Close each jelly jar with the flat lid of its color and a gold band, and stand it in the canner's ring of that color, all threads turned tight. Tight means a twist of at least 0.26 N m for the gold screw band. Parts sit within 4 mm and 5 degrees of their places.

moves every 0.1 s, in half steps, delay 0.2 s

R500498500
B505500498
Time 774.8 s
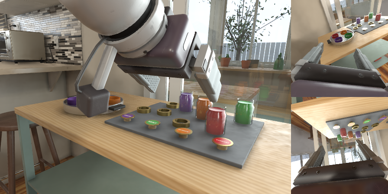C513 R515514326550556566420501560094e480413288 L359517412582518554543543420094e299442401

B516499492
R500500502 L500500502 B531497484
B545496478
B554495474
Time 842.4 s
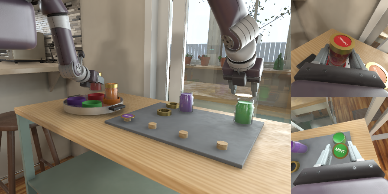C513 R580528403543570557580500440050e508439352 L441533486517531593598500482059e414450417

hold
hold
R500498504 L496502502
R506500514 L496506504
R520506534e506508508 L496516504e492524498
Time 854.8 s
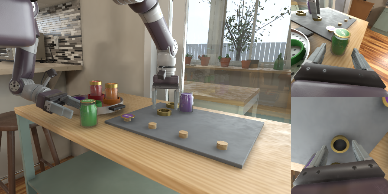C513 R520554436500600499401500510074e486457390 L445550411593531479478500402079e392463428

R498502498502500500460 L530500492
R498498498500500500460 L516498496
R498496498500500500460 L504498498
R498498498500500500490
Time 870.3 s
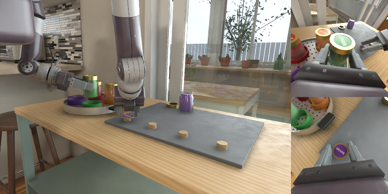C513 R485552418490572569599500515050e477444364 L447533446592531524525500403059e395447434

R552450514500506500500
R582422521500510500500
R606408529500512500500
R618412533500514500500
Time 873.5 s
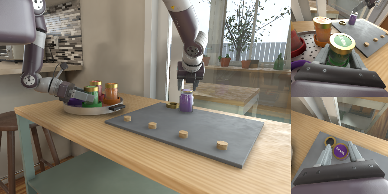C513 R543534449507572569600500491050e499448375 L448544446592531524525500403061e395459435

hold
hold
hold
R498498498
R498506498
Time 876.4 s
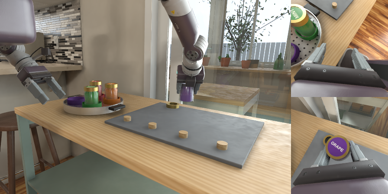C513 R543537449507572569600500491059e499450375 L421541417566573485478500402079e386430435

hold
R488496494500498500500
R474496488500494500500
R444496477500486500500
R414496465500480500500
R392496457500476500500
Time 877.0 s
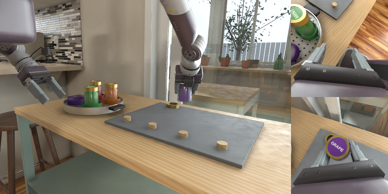C513 R540537448505572569600500494059e498449374 L421541417566573485478500402079e386430435

R380496453500472500500
R376498451500470502500
R378498451500470502500
R378498449500470502500
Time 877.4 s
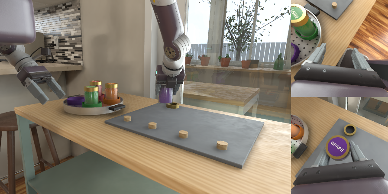C513 R517537439493572569599499511059e492441371 L421541417566573485478500403079e386430435

R378498449500470502500
R376498449500470502500
R376498449500470502500
R378500449500470502500
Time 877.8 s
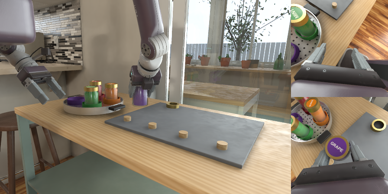C513 R488537428477572565594499534059e481433368 L421541417566573485478500403079e386430435

R378508449500470502500
R382528449500472502500
R392548451500474502500
R420556463500480502500
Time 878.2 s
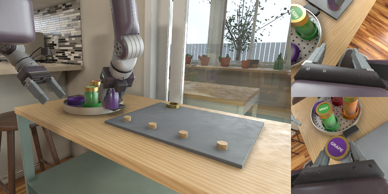C513 R466539419465572560586499551059e474431367 L421541417566573485478500403079e386430435

R450550476500486500500e494544522
R476532486e502530518
R492514492e502516508
R498504496e502506502
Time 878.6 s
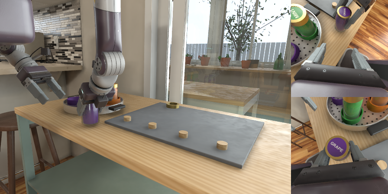C513 R451550413458572555579500561059e469440370 L421541418566573485478500402079e386430435

Re498504500
hold
hold
R498504498500500500515
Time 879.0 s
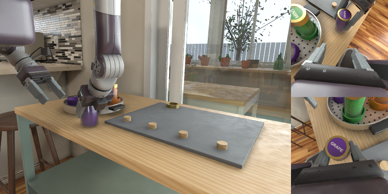C513 R451551413458572555579500561059e470442371 L421541417566573485478500402079e386430435

hold
R498500498
hold
hold
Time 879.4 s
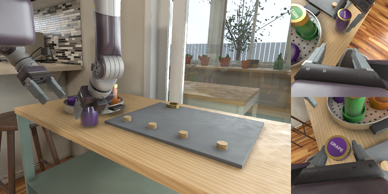C513 R451552413458572555579500561074e470442371 L421541417566573485478500402079e386430435

R500490498
R500478500
R500450500
R502424502
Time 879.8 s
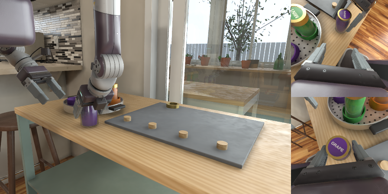C513 R451550412458572555579500561074e469441371 L421541417566573485478500402079e386430435

R516414512500504500500
R534420524500510500500
R564446543498520500500
R589474561498528500500
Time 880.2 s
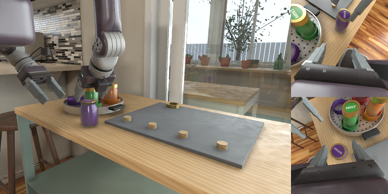C513 R453535414459572556581499559074e468428368 L421541417566573485478500403079e386430435

R603492571498530498500 L504500498500500496500
R607496571498532498500 L508504496500500492500
R609498571498534498500 L520508492496500484500
R609498571498534498500 L532512490494500474500
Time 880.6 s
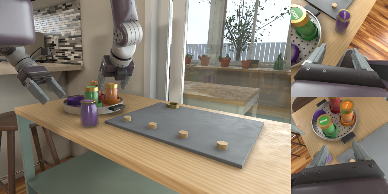C513 R472530427471573561590500543074e472424369 L422541417568572485478500402079e386431435

R609498571498534498500 L540516488494500468500
R609498571498534498500 L544518488494498464500
R611498571498534496500 L544518488492498462500
R609500569498534496500 L542518488492500464500
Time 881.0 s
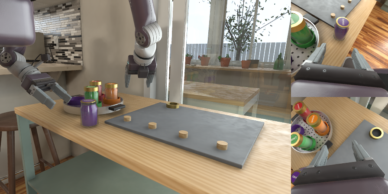C513 R495530442486575565598501520074e479428374 L429544415580557482477500403079e386442437

R609510569498534498500 L534514490494500468500
R607522569500534498500 L526510490496498474500
R599542563500530498500 L514506494498498486500
R582556553500526498500 L506502498498500494500
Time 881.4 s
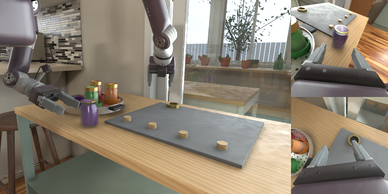C513 R518532457502576565600501496074e486435381 L437548413591535479477500403079e389459437

R552546534500518498500
R526526516500510496500
hold
R500500500502502498500
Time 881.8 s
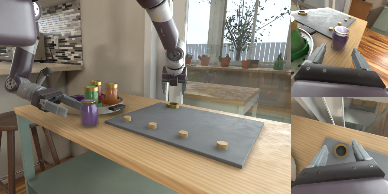C513 R533542466512577562598500480074e491454388 L439549413593531479478500403079e389464437

hold
hold
hold
hold
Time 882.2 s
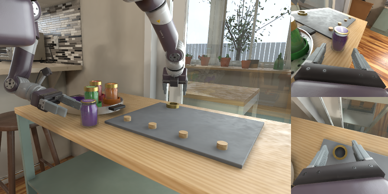C513 R534542467513577563598500480074e491455388 L439549413593531479478500403079e389464437

R496506496 L504498496
R496516496 L510500496
R494534496 L526502494
R494544498 L544504490
R492548496 L554504486
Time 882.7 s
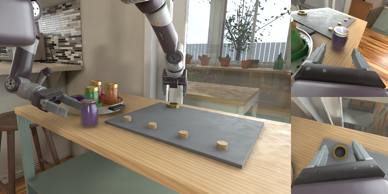C513 R533544467513577563598500480074e491457388 L440549412593531479478500403079e391464436

R494540496 L554504488
R496522496 L544502490502500500500
R496506498500500500460 L532502492
R496498498500500500460 L516500496
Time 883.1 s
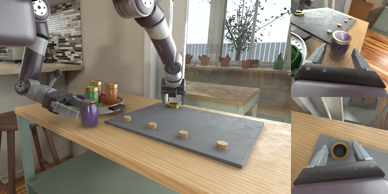C513 R533554466513577563598500480074e490467387 L451550410593531478477499403079e401464430

R496498498500500500460
R498498498500500500490
R498498498500500500490 L498498500500498500460
R498498498500500500490 L498498500500500500460
